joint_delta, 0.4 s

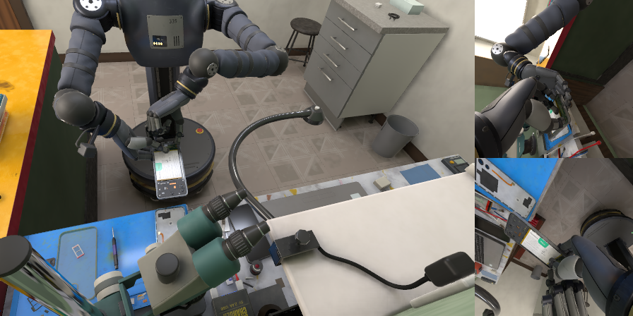R joints 55 19 -20 80 77 -103 133, 609 -79 892, 7 99 -14, -4 -14 -99, 0, tips 20 54 118, 22 70 129, 3 69 125, -9 69 116, -30 64 111. L joints 86 18 -74 87 80 -59 -32, 592 -78 901, 45 -5 -89, 4 100 -4, 29, tips 15 -16 125, 15 -77 126, 6 -43 75, -10 -40 66, -21 -39 59. Torso joints 516. Camera 1109 -124 1427, -59 31 -74, 31 94 14

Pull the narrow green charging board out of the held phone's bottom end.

R500500500501500501500500t499518488i498477494m501499499r500497499l500500500 L500500500501499500501501t500500500i500500500m500500500r499500500l500500500
